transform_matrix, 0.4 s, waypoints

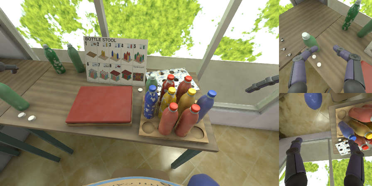R 331 -403 1127, 14 -5 -99, 29 96 0, 126, tips 0 -74 146, 0 74 147. L 463 606 1062, 53 48 -69, 67 -75 -1, 42, tips 0 29 146, 0 -29 147. Base. Head 2 49. Camera 96 4 1393, 65 3 -76, 4 -100 0
right matrix: -0.945 0.294 0.144 0.331 0.291 0.956 -0.047 -0.403 -0.151 -0.002 -0.989 1.127; gripper: 0.126; thumb: 0.000 -0.074 0.146; index: 0.000 0.074 0.147
left matrix: 0.522 0.667 0.532 0.463 0.458 -0.745 0.484 0.606 0.720 -0.009 -0.694 1.062; gripper: 0.042; thumb: 0.000 0.029 0.146; index: 0.000 -0.029 0.147
base: 0.000 0.000 0.000
head: 0.040 0.859

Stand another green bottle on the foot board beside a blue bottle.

right matrix: -0.945 0.295 0.144 0.331 0.291 0.956 -0.046 -0.403 -0.151 -0.002 -0.988 1.128
left matrix: 0.402 0.787 0.468 0.457 0.507 -0.617 0.602 0.694 0.762 -0.005 -0.647 1.062; thumb: 0.000 0.029 0.147
base: 0.000 0.000 0.001
